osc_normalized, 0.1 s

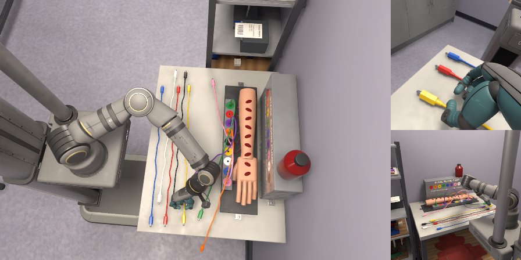R 423 -148 848, 12 -46 -88, -99 -5 -11, 6, tips 15 27 90, 15 53 91, 6 37 62. Base. Camera 483 -229 1901, -4 35 -94, 100 8 -1

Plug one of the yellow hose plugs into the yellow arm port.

[0.007, -0.024, -0.043, -0.006, 0.015, 0.000, 0.86, 0.000, 0.000, 0.000, 0.000, 0.000, 0.000, 0.000, 0.000, 0.000, 0.000, 0.000, 0.000]
